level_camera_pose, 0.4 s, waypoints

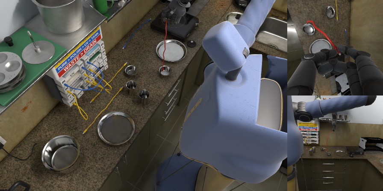R 163 1062 1297, -35 90 26, -67 -43 61, 0, tips 0 -6 169, 15 15 176, -15 -25 119. Base. Camera 1502, 0 83 55, 100 0 0
R541766574465590526433457561000t500500500i500500500m500500500 B500500500

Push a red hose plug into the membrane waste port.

R540766575t500514490i500478491 B497504495
